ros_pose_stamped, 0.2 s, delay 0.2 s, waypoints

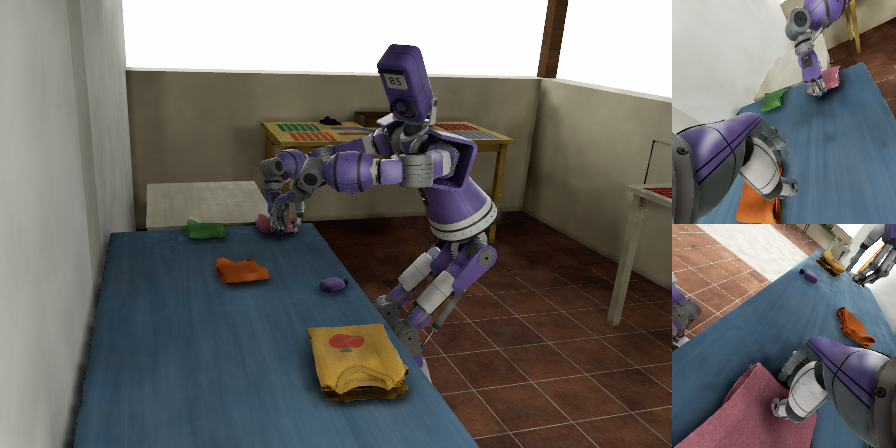R 552 -107 819, 0 -17 -98, 0 98 -17, 28, tips 15 26 123, 21 69 125, 4 70 125, -12 68 122. L 578 223 942, 0 0 -100, -53 85 0, 36, tips 14 -21 124, 21 -72 125, 4 -72 126, -13 -73 121. Base. Camera 945 1940 1560, -27 -91 -32, -96 27 5
right_pose: {position: {x: 0.5521, y: -0.1069, z: 0.8194}, orientation: {x: 0.001, y: 0.996, z: -0.087, w: 0.001}}
right_gripper: {position: 0.0279}
right_thumb: {thumb_x: 0.0151, thumb_y: 0.0263, thumb_z: 0.1235}
right_index: {index_x: 0.0206, index_y: 0.0686, index_z: 0.1247}
right_middle: {middle_x: 0.0040, middle_y: 0.0700, middle_z: 0.1246}
right_ring: {ring_x: -0.0122, ring_y: 0.0675, ring_z: 0.1218}
left_pose: {position: {x: 0.5777, y: 0.2227, z: 0.9425}, orientation: {x: 0.273, y: -0.962, z: -0.002, w: 0.000}}
left_gripper: {position: 0.0358}
left_thumb: {thumb_x: 0.0145, thumb_y: -0.0211, thumb_z: 0.1243}
left_index: {index_x: 0.0210, index_y: -0.0718, index_z: 0.1255}
left_middle: {middle_x: 0.0040, middle_y: -0.0720, middle_z: 0.1255}
left_ring: {ring_x: -0.0126, ring_y: -0.0727, ring_z: 0.1214}
base: {forward: 0.0000, left: 0.0000, turn_left: 0.000}

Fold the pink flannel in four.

right_pose: {position: {x: 0.5519, y: -0.1107, z: 0.8171}, orientation: {x: 0.000, y: 0.996, z: -0.084, w: -0.002}}
right_gripper: {position: 0.0220}
right_thumb: {thumb_x: 0.0150, thumb_y: 0.0301, thumb_z: 0.1240}
right_index: {index_x: 0.0206, index_y: 0.0646, index_z: 0.1247}
right_middle: {middle_x: 0.0040, middle_y: 0.0652, middle_z: 0.1254}
right_ring: {ring_x: -0.0122, ring_y: 0.0635, ring_z: 0.1218}
left_pose: {position: {x: 0.5782, y: 0.2227, z: 0.9423}, orientation: {x: 0.273, y: -0.962, z: 0.001, w: 0.000}}
left_gripper: {position: 0.0359}
left_thumb: {thumb_x: 0.0146, thumb_y: -0.0209, thumb_z: 0.1243}
left_index: {index_x: 0.0210, index_y: -0.0719, index_z: 0.1253}
left_middle: {middle_x: 0.0040, middle_y: -0.0716, middle_z: 0.1255}
left_ring: {ring_x: -0.0126, ring_y: -0.0711, ring_z: 0.1213}
base: {forward: 0.0006, left: 0.0001, turn_left: 0.000}
